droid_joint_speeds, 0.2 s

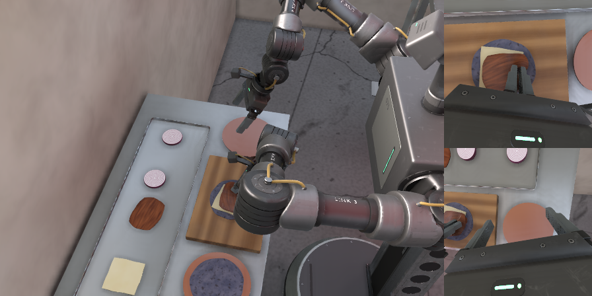R joints 119 29 -113 129 -67 -13 -3, 515 -182 125, 46 8 -89, 18 -98 1, 110. L joints 102 10 -107 119 -68 -25 -7, 501 34 46, 44 -19 -88, -41 -91 0, 6. Torso joints 723. Camera 471 803 1136, 6 -64 -76, -99 -10 0

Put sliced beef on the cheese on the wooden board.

[0.00, 0.00, 0.00, 0.00, 0.00, 0.00, -0.01, 0.00, -0.02, 0.00, -0.01, -0.01, 0.01, -0.01, -0.01, 0.74, 0.000]
